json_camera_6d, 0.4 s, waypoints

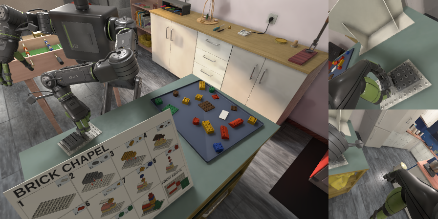R -599 -142 728, -1 73 69, -22 67 -71, 96, tips 15 -12 123, 21 106 124, 4 106 125, -13 107 122, -28 104 102. L -356 79 752, -1 73 68, -79 -43 45, 27, tips 15 -26 124, 24 -68 125, 6 -68 125, -10 -43 56, -22 -42 51. Base. Camera 626, 1 -73 -69
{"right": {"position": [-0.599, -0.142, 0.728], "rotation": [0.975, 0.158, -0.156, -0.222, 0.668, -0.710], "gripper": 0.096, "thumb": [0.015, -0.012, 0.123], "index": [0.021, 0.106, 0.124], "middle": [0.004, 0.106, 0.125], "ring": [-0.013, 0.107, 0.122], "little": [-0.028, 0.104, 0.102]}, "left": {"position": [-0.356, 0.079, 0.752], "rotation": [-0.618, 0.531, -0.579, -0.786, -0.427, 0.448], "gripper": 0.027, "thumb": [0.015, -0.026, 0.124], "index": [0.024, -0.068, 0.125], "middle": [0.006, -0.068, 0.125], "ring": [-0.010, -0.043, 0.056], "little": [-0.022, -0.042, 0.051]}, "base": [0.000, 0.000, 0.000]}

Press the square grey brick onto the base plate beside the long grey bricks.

{"right": {"position": [-0.599, -0.142, 0.727], "rotation": [0.975, 0.159, -0.155, -0.222, 0.668, -0.710], "gripper": 0.096, "thumb": [0.015, -0.012, 0.123], "index": [0.021, 0.106, 0.124], "middle": [0.004, 0.106, 0.125], "ring": [-0.013, 0.107, 0.122], "little": [-0.028, 0.104, 0.102]}, "left": {"position": [-0.358, 0.089, 0.762], "rotation": [-0.625, 0.526, -0.577, -0.780, -0.437, 0.447], "gripper": 0.011, "thumb": [0.016, -0.041, 0.120], "index": [0.023, -0.061, 0.123], "middle": [0.006, -0.060, 0.123], "ring": [-0.010, -0.043, 0.056], "little": [-0.021, -0.042, 0.051]}, "base": [0.000, 0.000, 0.000]}
